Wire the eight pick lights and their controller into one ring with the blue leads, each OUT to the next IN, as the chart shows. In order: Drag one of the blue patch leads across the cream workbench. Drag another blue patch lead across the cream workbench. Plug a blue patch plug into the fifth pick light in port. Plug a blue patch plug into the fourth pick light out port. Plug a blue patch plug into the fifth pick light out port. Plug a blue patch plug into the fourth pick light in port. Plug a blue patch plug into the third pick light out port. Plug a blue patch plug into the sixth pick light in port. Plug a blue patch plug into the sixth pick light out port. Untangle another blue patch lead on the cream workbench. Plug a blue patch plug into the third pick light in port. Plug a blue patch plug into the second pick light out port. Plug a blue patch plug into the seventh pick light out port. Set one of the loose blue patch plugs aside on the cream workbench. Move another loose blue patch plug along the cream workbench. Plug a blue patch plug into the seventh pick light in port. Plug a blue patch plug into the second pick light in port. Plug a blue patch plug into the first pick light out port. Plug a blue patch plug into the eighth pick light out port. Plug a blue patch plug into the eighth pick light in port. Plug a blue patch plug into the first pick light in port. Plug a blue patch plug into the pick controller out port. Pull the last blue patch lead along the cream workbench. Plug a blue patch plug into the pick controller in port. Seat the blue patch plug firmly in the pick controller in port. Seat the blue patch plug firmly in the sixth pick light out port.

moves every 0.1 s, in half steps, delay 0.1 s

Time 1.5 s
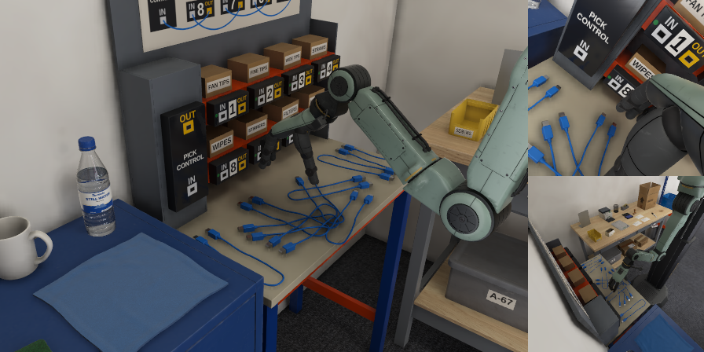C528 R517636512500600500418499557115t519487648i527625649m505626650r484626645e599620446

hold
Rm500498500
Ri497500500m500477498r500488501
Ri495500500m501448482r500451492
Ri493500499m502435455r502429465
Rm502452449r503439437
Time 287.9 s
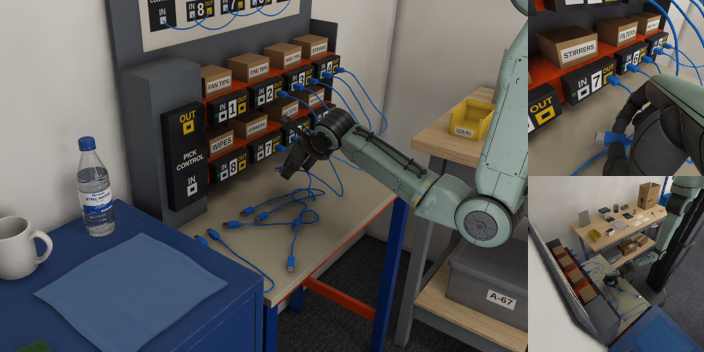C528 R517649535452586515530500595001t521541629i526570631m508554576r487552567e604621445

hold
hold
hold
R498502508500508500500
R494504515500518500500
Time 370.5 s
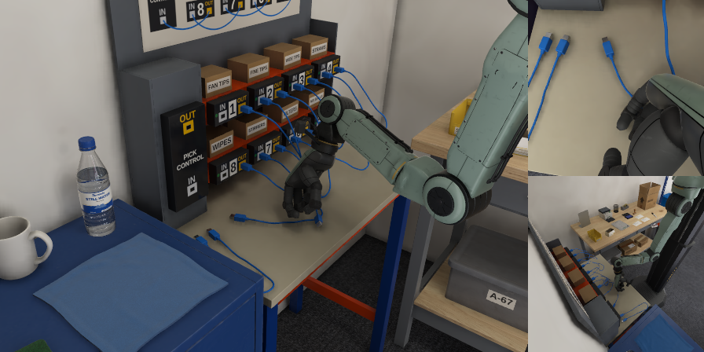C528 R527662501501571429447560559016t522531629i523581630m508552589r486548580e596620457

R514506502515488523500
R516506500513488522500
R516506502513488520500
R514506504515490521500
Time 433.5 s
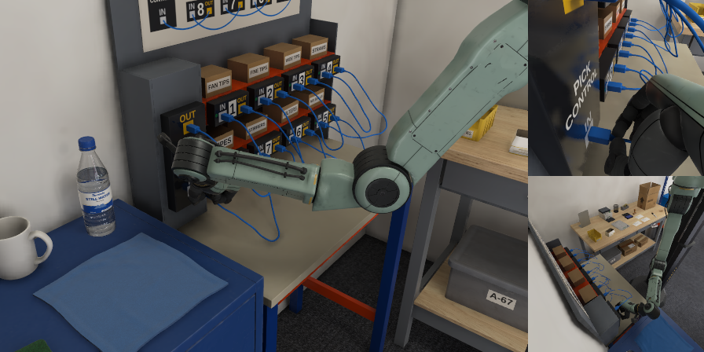C528 R467652504462586534571503570000t521546628i525565630m508552583r486548574e554607449

Rt504513493i503485492m500500496r500501497
Rt504514493i503484491m500500496r500501497
R476496514t504516491i503482489r500501497
Rt505517491m500501497r500501497
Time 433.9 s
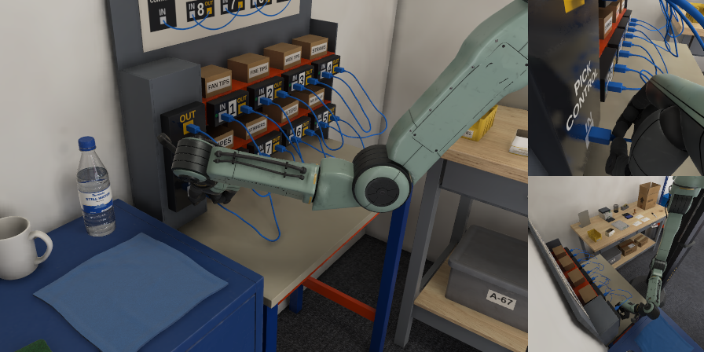C528 R467652504462586534571503570000t520547627i525564630m508553579r486550571e554607450

R478498513t505516491
R483498508t504509495i502490494m500500501r500500501
R488498505t503496500i500505499m500500505r500499506
R490498506t502486501i498515500m500499511r500500508
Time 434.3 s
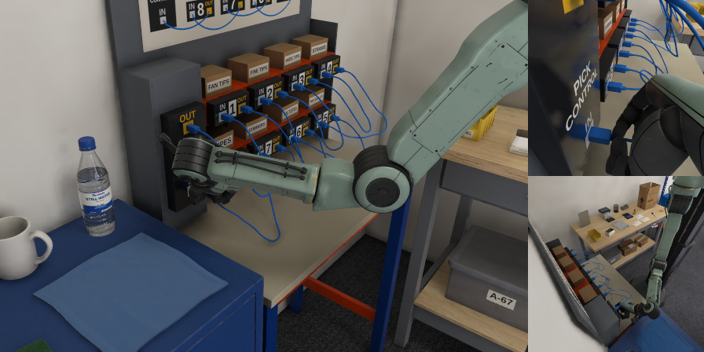C528 R467652504461586534571504571000t520547627i525565629m508553579r486550571e555607449

Rt503485502i498517501r500499507
Rt502485502i498516502m499501505r500499506
R498496501t502491502i499506501m499500503
R504480491t500497501i500500501m500500502
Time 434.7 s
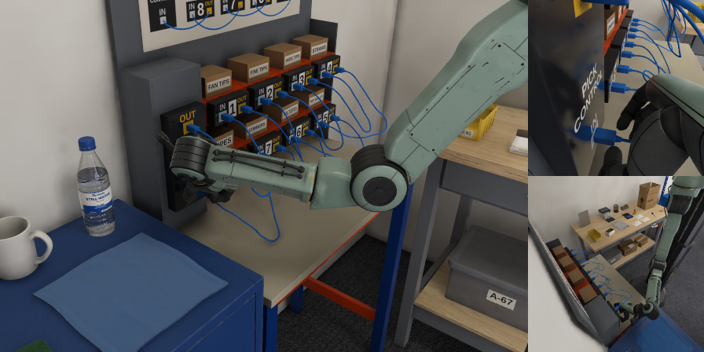C528 R466652505461586534571504571018t523531628i523583630m508553588r486548580e554607450

R504464476t499501500i500498500
R486468451
R471476428502500501500
R485478422503498503500
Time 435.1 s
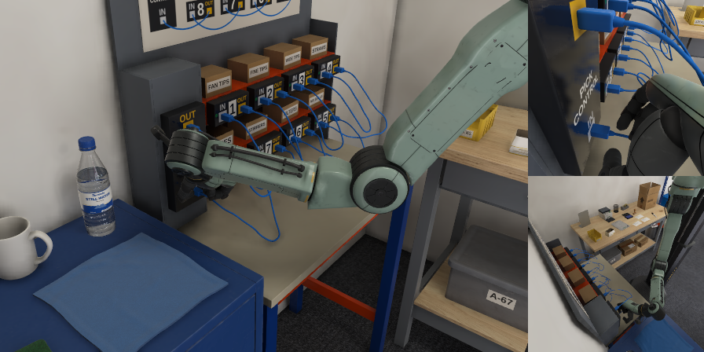C528 R463645494461585535571504571016t522531629i523581630m508552589r486548580e551605446

R514476425507494504500
R540474434509492506500
R552472443509492506500
R556474446509490506500
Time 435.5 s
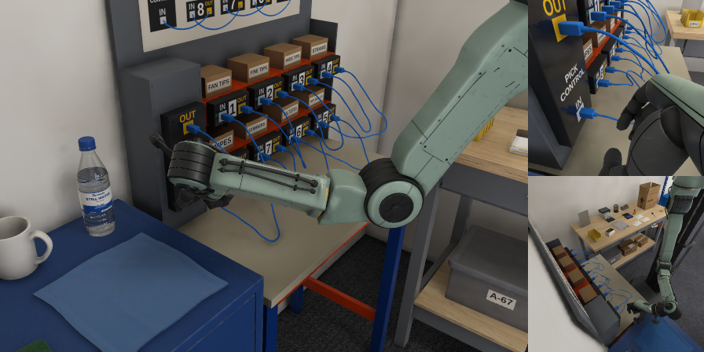C528 R469639479456581537567502575016t522531628i523581630m508552589r486548580e561611439

R551476447509490506500
R543480455509494506500
R534484466507496504500
R519492482
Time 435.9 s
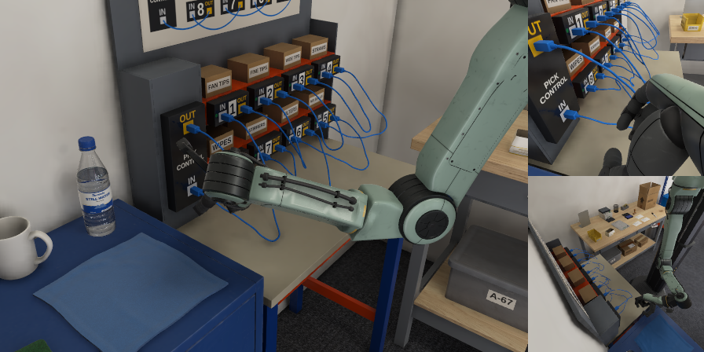C528 R479634469450577540562500578016t522531628i523581630m508552589r486548580e572615436

hold
R500502500500500500500
hold
R503496503i500498500
